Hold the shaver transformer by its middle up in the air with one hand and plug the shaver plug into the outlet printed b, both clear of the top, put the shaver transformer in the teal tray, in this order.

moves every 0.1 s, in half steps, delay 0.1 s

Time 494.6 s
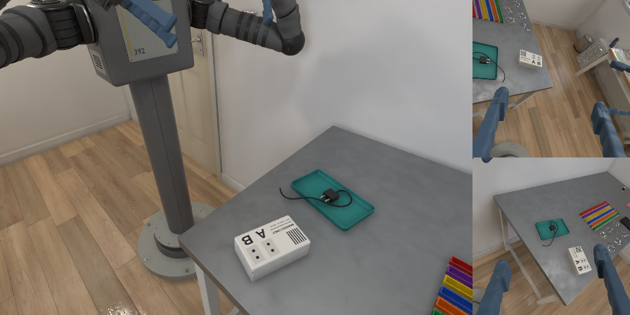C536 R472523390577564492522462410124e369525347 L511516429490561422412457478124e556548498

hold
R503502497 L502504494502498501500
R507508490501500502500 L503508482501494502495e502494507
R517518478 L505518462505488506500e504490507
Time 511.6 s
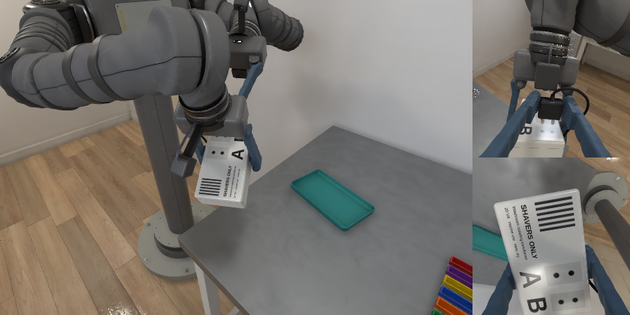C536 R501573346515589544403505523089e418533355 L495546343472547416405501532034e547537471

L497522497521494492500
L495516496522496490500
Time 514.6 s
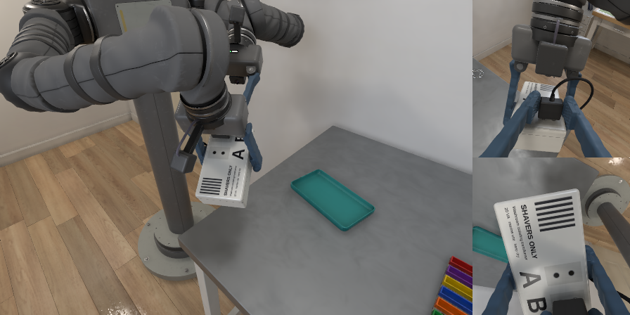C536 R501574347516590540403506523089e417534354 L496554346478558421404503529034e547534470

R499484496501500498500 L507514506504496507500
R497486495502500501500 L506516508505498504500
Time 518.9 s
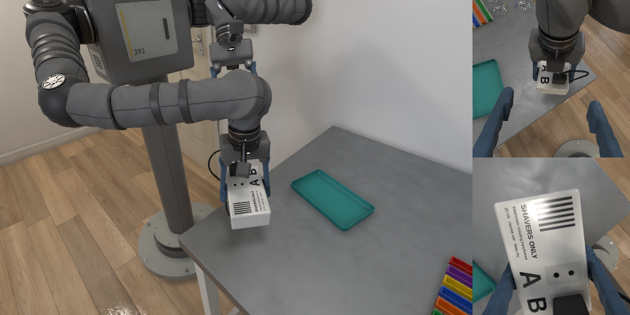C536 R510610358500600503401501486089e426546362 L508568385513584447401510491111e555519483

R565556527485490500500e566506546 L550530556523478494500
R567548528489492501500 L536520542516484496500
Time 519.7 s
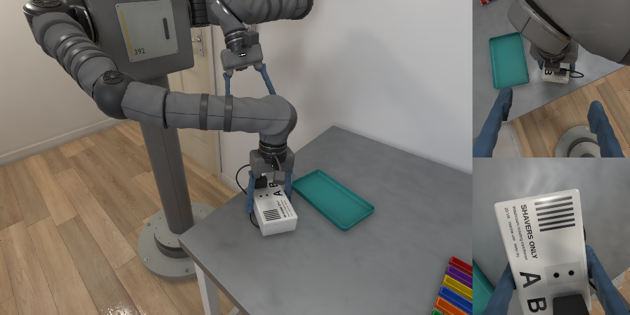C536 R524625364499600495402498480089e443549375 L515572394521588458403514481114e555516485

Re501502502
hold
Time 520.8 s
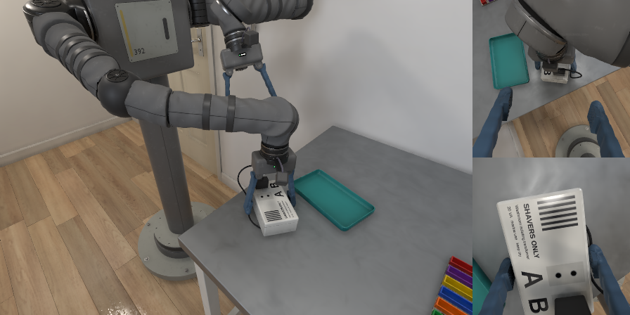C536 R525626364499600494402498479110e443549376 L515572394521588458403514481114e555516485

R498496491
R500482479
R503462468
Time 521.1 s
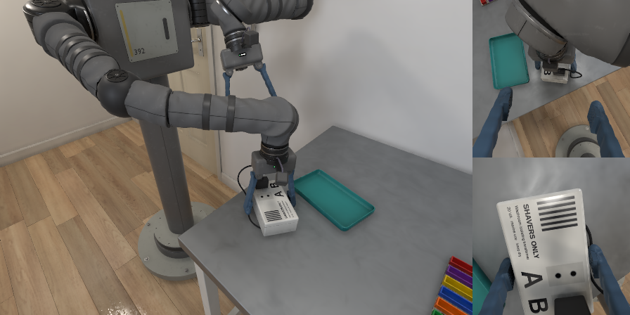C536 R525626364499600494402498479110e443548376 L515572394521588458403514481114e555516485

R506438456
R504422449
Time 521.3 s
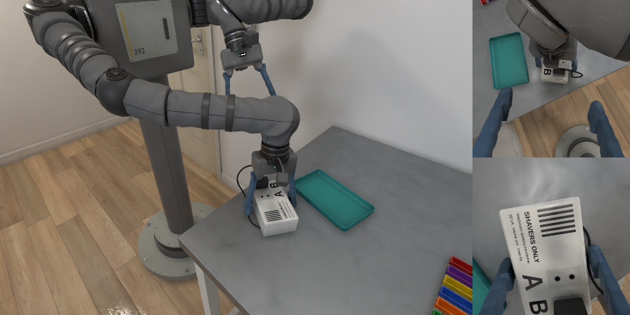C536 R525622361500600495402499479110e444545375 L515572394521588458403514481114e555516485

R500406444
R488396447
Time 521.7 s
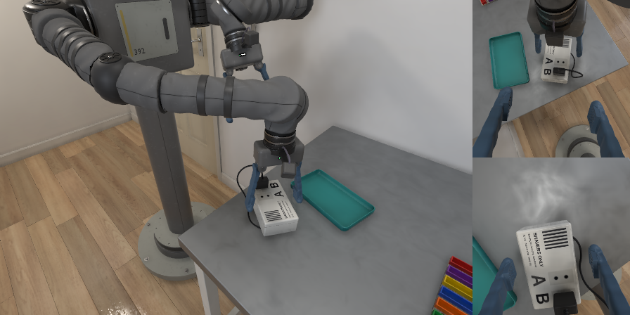C536 R525608353500600495402499479110e443536372 L515572394521588458403514481114e555516485

R459376463 L502502494499500502500
R454374464 L506508487
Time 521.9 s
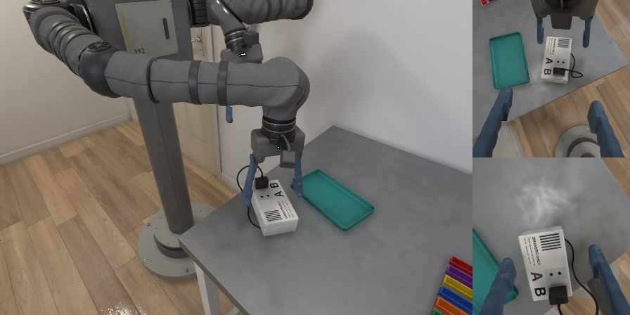C536 R522598349500600494402499479110e440530368 L515572394521588458403514481114e555516485

R452374465 L513522470496500505500
R452372465 L518536451493498510500
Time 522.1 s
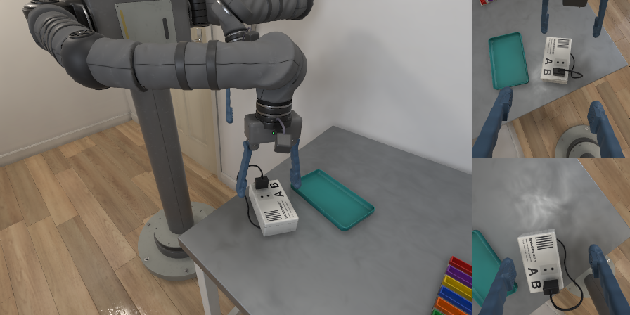C536 R519588346500600494402499479110e436524364 L516573393520588458403513481114e555517485

R452372463 L526556431490498514500
R452372463 L531572413489498518500
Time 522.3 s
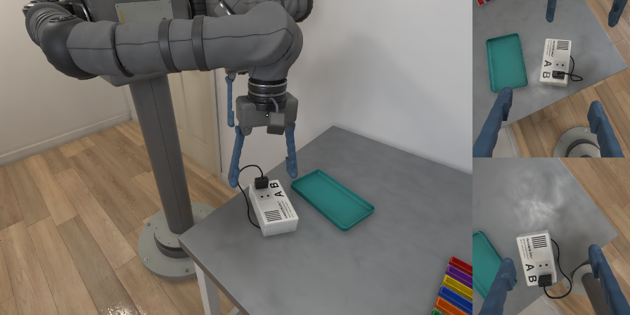C536 R515578343500600494402499479110e432518362 L517576389518588457402510481114e555522484

R452372465 L534590406489498516500
R450374465 L531604407490498512500
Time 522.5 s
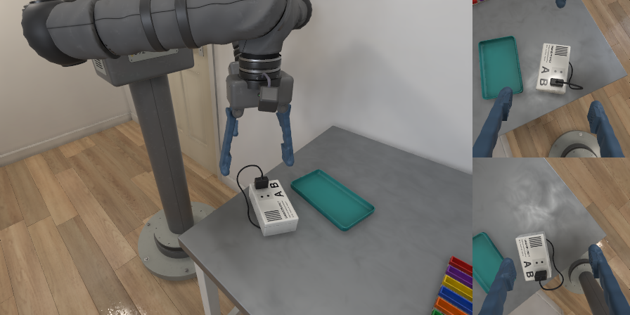C536 R511568340500600494402499479110e429512361 L520582382514588454402505480114e554528482

R453378468 L524610415493500508500
R457388469 L519608428494500505500
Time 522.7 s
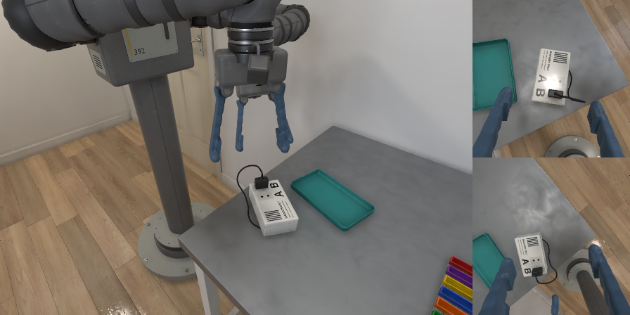C536 R508558338500600494402499479110e427505360 L522590374511587453402501479114e552535479

R466408473 L514592444
R475432480 L510570459
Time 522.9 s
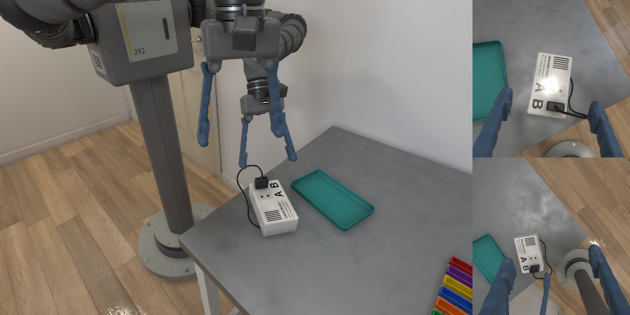C536 R504549335500600495402499479110e425500361 L524598369510587452402499479114e550540476

R483456487 L506546473
R492476493
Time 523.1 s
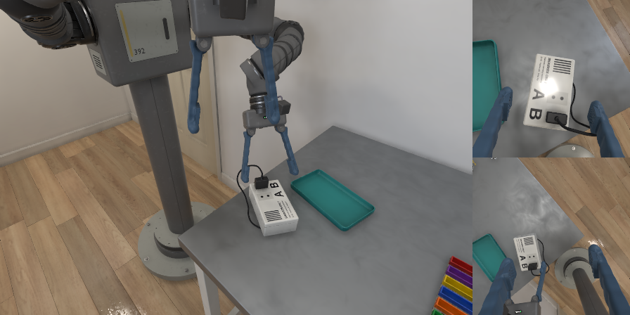C536 R502544334500600495402499479110e425497361 L525604365509587452402499479114e548543475

hold
hold
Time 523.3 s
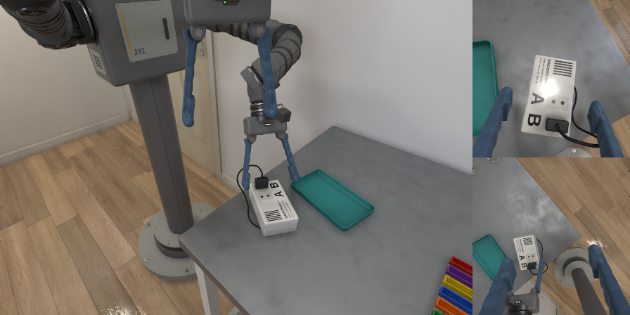C536 R501542333500600495402499479110e425496362 L525606364510587451402499479114e548543474

hold
hold
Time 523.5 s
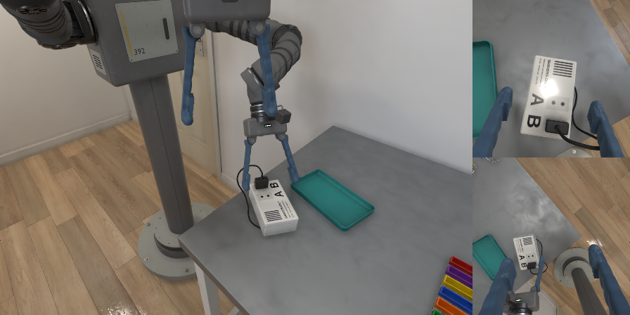C536 R501542333500600495402499479110e425496362 L525606364510587451402499479114e548544474

L501508496
L502516492500500500497
L504530485
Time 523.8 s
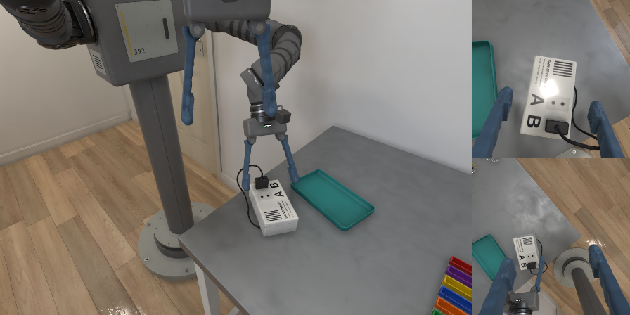C536 R502542333500600495402499479110e425496362 L525606364510587451402499479114e547544474

L505540476500500500495
L506548471
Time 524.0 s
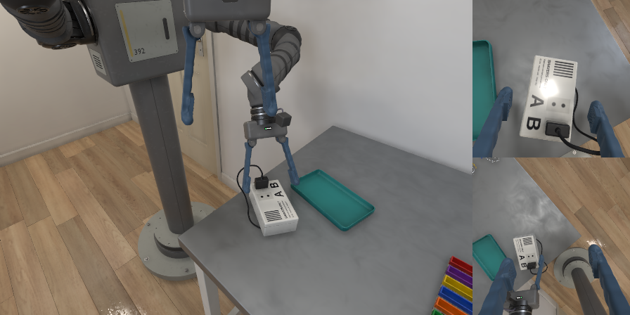C536 R502542333500600495402499479110e425496362 L525609363510587451402499479113e546546473

L506552471500500500495
L505548474
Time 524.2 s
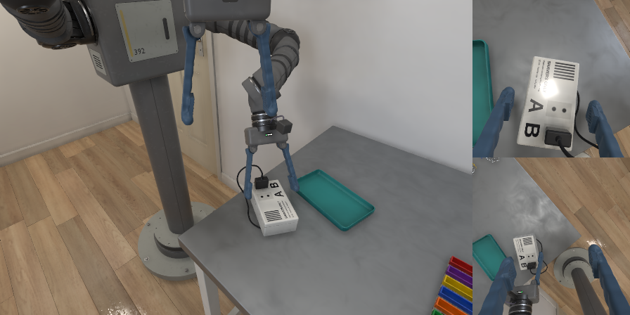C536 R502542333500600495402499479110e425496362 L526613360510587451402499479105e544548471

L504540478499500498497
L503528484
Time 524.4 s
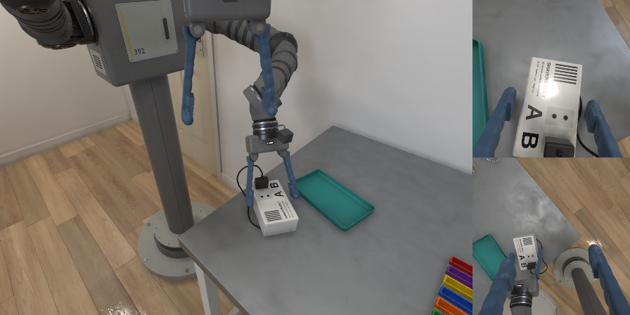C536 R502542333500600495402499479110e425496362 L526617358509587451402499480102e543550469

L503518490
L502510494
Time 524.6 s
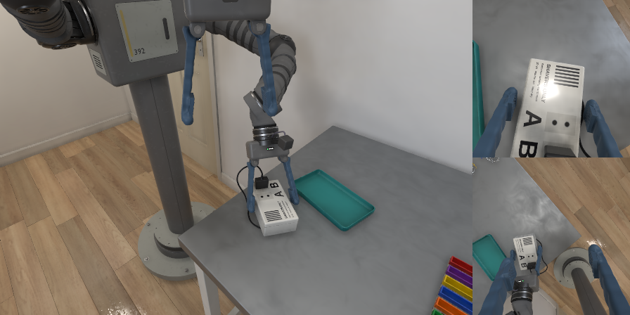C536 R502542333500600495402499479110e425496362 L526619357510587451402500480101e542551469

hold
hold
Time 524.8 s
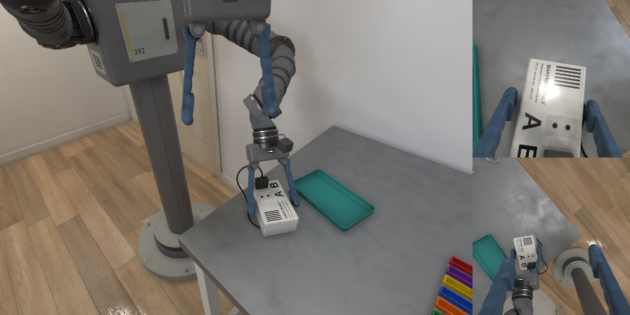C536 R502542333500600495402499479110e425496362 L527620357510587451402500479101e541551468

L500500500500500500460
L500500500500500500460
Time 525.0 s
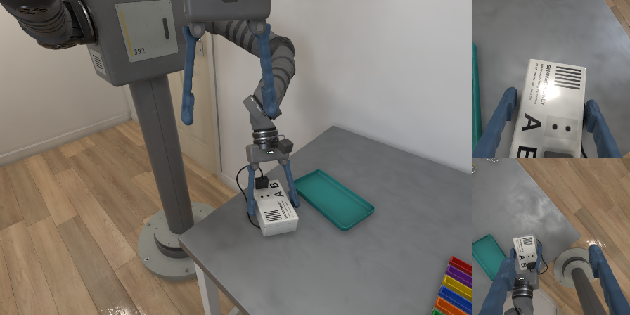C536 R502542333500600495402499479110e425496362 L526620356510587451402500479101e541551468

L500500500500500500460
hold
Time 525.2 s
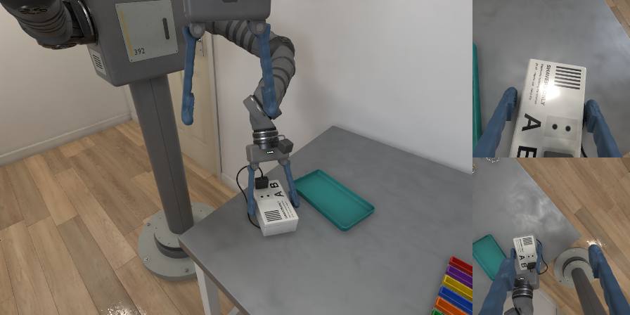C536 R502542333500600495402499479110e425496362 L526620356510587451402500480089e541551468

L500500500500500500460
L500498500499500502490
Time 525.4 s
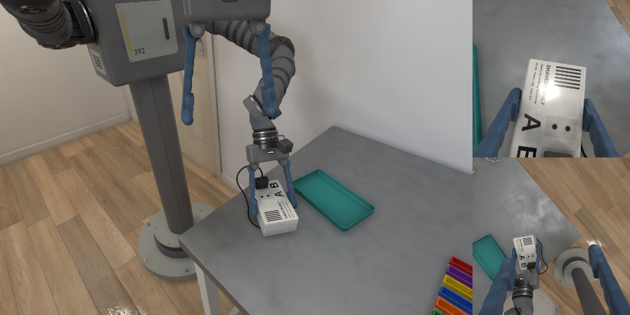C536 R502542333500600495402499479110e425496362 L526620356510587451402500480088e541551468

L500500500499500502490
L500500500500500500490
hold
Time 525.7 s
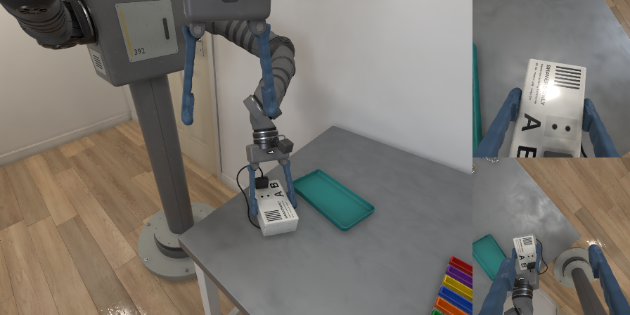C536 R502542333500600495402499479110e425496362 L526620356510587451402500480088e541551468

hold
hold
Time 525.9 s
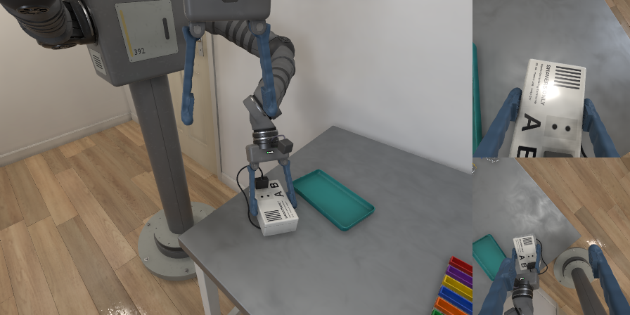C536 R502542333500600495402499479110e425496362 L526620356510587451402500480088e541551468

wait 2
L500490500
L502480501
L510464503500498500500
L524446505500494500500
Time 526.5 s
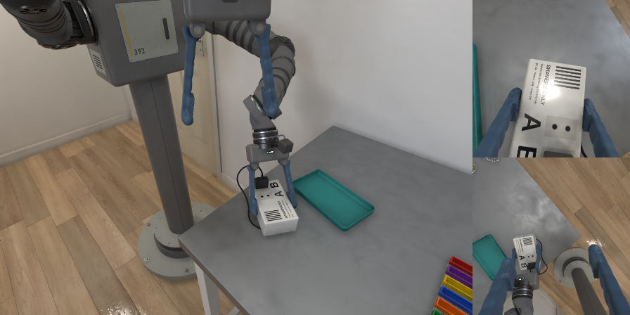C536 R502542333500600495402499479110e425496362 L527619357510587451402500479088e542550469

L549438512500488500500
L575436522500484500500
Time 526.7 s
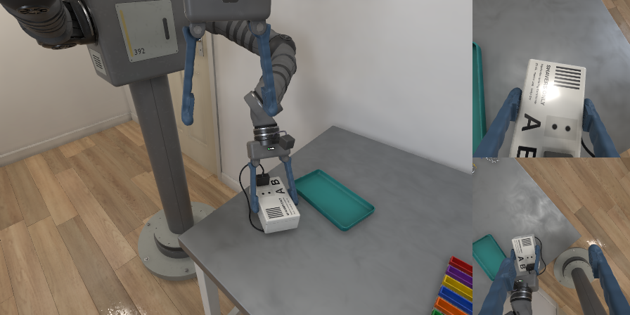C536 R502542333500600495402499479110e425496362 L528615357511586451402500478088e543548469

L602448528500478500500
L622462533501474498500
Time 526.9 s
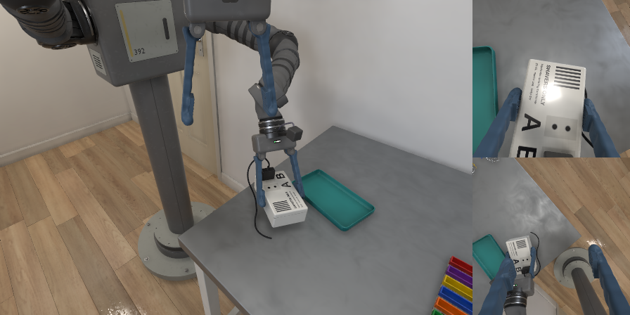C536 R502542333500600495402499479110e425496362 L534610359513586451404500473088e546545472

L635482537501470498500
L637496538501468498500
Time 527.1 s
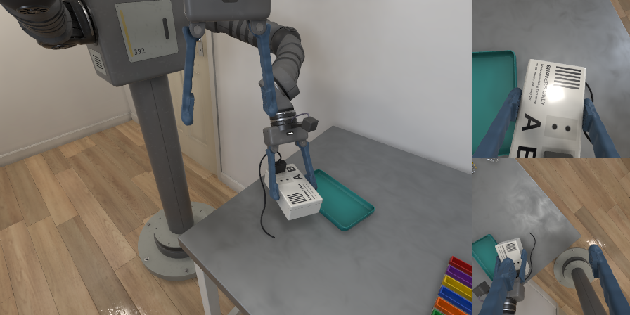C536 R502542333500600495402499479110e425496362 L544608361517587453406500466088e548544475

L629508537501470498500
L613514533501474498500
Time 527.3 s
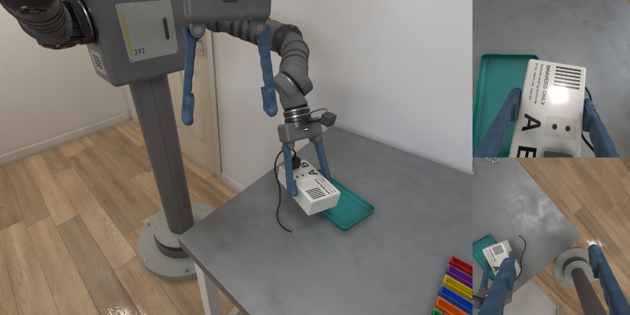C536 R502542333500600495402499479110e425496362 L555608364521587455409501458088e549544477

L586514525501480498500
L561510518501486498500
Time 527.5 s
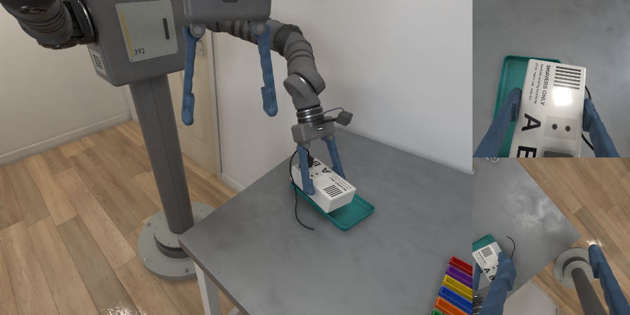C536 R502542333500600495402499479110e425496362 L564610367525586456412501452088e550544479

L535506510
hold
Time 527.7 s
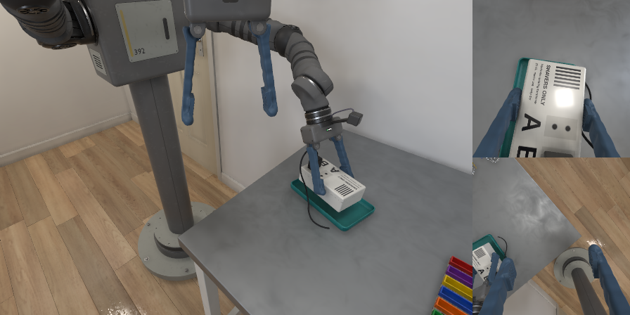C536 R502542333500600495402499479110e425496362 L569611368527586457414501449088e550545479

L505498504
hold
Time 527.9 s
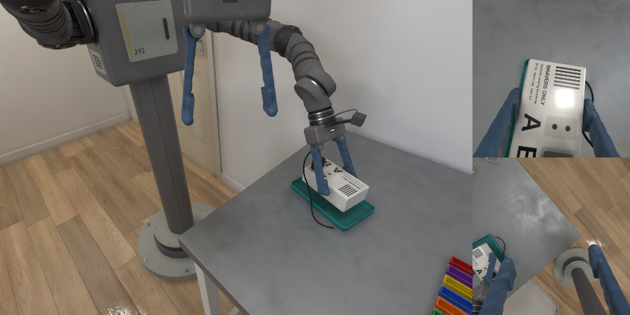C536 R502542333500600495402499479110e425496362 L570611368527586458415502448088e550545479

hold
hold
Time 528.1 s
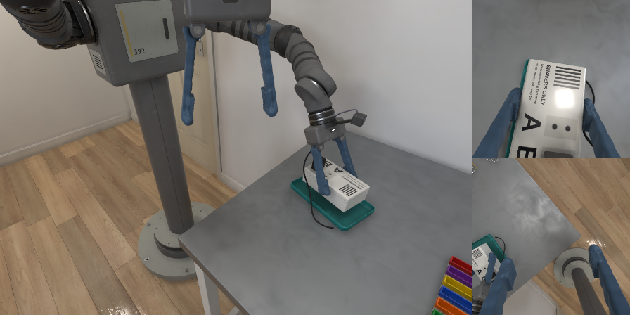C536 R502542333500600495402499479110e425496362 L570611368527586458415502448088e550545479

L500502500
L498510499
L498520499498500499500
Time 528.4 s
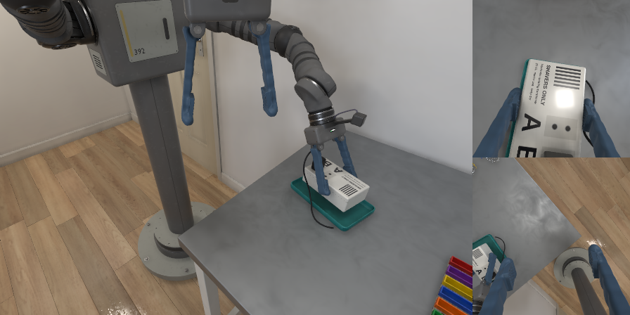C536 R502542333500600495402499479110e425496362 L570612368527586458415502448088e550545479

L498526499
L499528502
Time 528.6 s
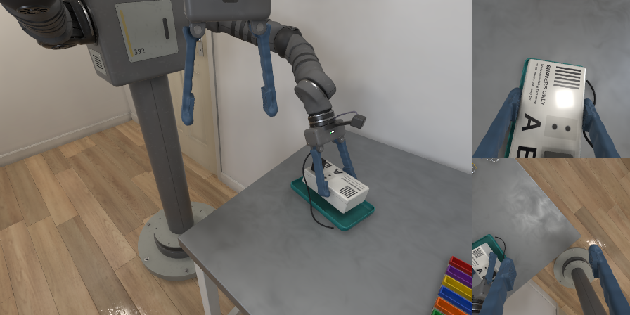C536 R502542333500600495402499479110e425496362 L570614368528586457415502448088e550546479

L499526502
L499520502
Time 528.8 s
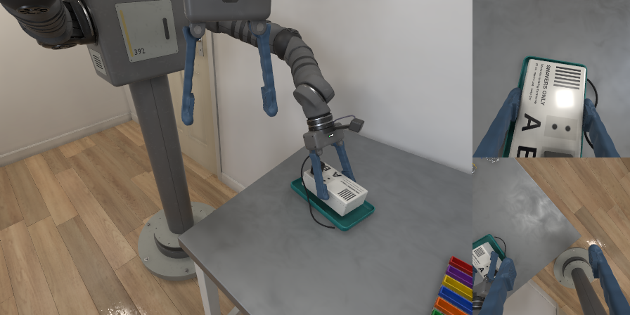C536 R502542333500600495402499479110e425496362 L570616368528586457415501448088e549548479

L499514502
hold
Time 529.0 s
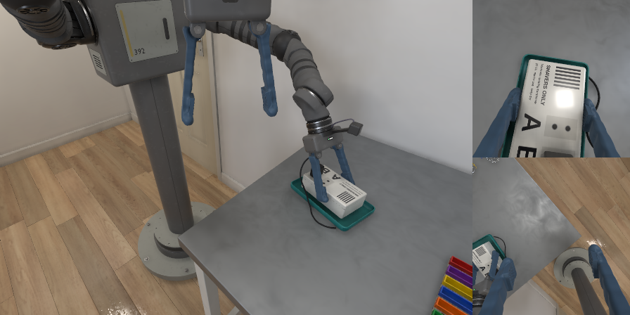C536 R502542333500600495402499479110e425496362 L570618368528586457415501448088e549549479

hold
hold
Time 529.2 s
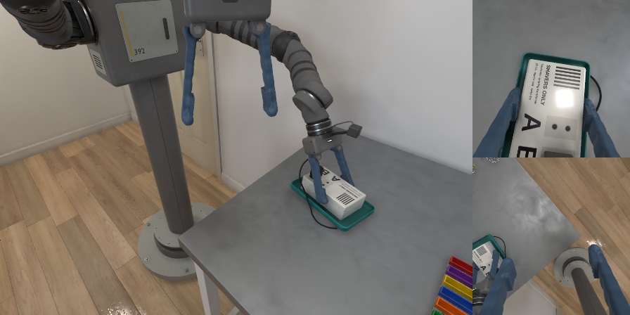C536 R502542333500600495402499479110e425496362 L570619368528586457415502448088e549549479

L500502500500500500520
hold
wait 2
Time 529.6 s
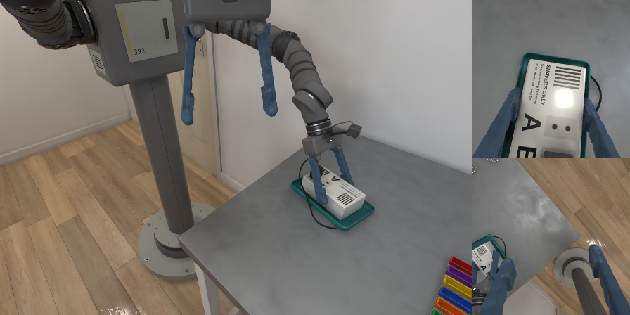C536 R502542333500600495402499479110e425496362 L570619368528586457415502448088e549549479

hold
hold
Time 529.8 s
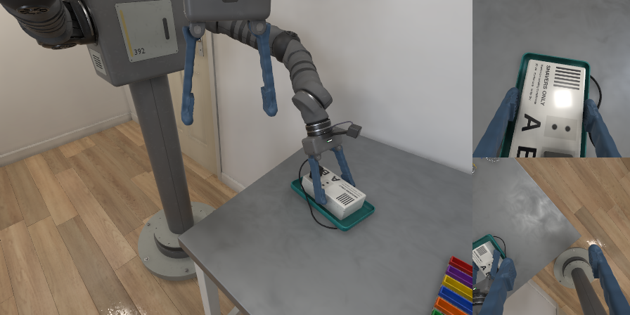C536 R502542333500600495402499479110e425496362 L570619368528586457415502448108e549549479

L499498502
L497488503
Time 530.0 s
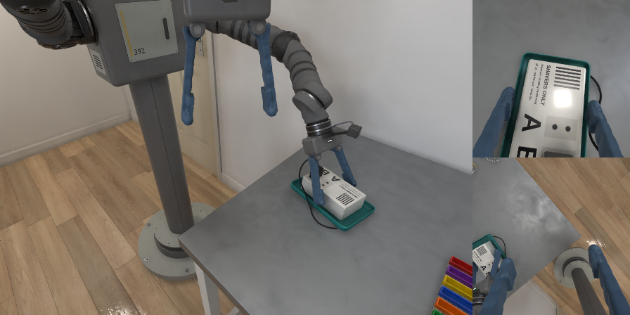C536 R502542333500600495402499479110e425496362 L570619368528586457415502448108e549549479

L496472505
L493452508
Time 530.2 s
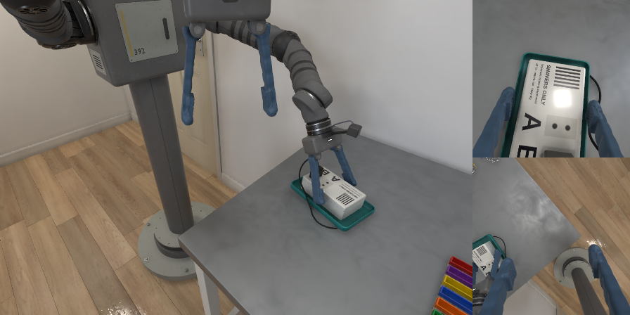C536 R502542333500600495402499479110e425496362 L570617369528586457415502448108e549548479

L490432514
L482414520
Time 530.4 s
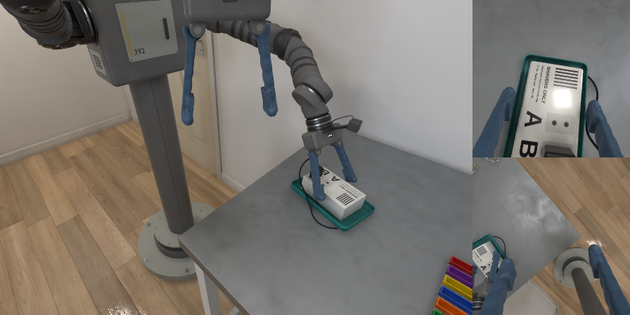C536 R502542333500600495402499479110e425496362 L569613369528586457415502448108e551546481

L476402526
L466398530
